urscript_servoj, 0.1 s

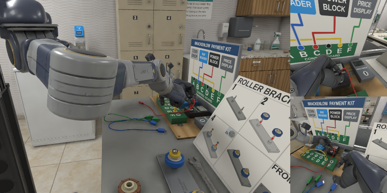R joints 69 86 -102 109 67 -33 69, 508 -172 140, 7 57 -82, 99 -11 0, 15, tips 15 26 124, 15 68 125, 7 44 74, -10 40 66, -21 39 60. L joints 1 58 -43 41 63 -40 18, 694 -79 79, -4 -65 -76, -99 14 -7, 0, tips 18 -38 124, 16 -57 125, 7 -44 69, -10 -41 60, -21 -40 55. Torso joints 568. Base. Camera 148 -778 426, 37 86 -35, 92 -39 0
servoj([1.2077, 1.4941, -1.7761, 1.9033, 1.1663, -0.5683, 1.1967]) # right
rq_move(216) # right
set_thumb([0.015, 0.026, 0.124]) # right
set_index([0.015, 0.068, 0.125]) # right
set_middle([0.007, 0.044, 0.074]) # right
set_ring([-0.010, 0.040, 0.066]) # right
set_little([-0.021, 0.039, 0.060]) # right
servoj([0.0108, 1.0174, -0.7531, 0.7209, 1.0958, -0.6995, 0.3126]) # left
rq_move(255) # left
set_thumb([0.018, -0.038, 0.124]) # left
set_index([0.016, -0.057, 0.125]) # left
set_middle([0.007, -0.044, 0.069]) # left
set_ring([-0.010, -0.041, 0.060]) # left
set_little([-0.021, -0.040, 0.055]) # left
set_torso([0.568])
set_base([0.000, 0.000, 0.0000])

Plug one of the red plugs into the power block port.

servoj([1.2055, 1.4955, -1.7755, 1.9001, 1.1710, -0.5681, 1.1941]) # right
set_thumb([0.015, 0.025, 0.124]) # right
set_index([0.015, 0.067, 0.125]) # right
set_ring([-0.010, 0.040, 0.065]) # right
servoj([0.0041, 1.0099, -0.7572, 0.7084, 1.0924, -0.6976, 0.3087]) # left
set_thumb([0.016, -0.044, 0.122]) # left
set_index([0.017, -0.049, 0.123]) # left
set_little([-0.021, -0.040, 0.054]) # left
set_base([0.000, 0.000, 0.0001])
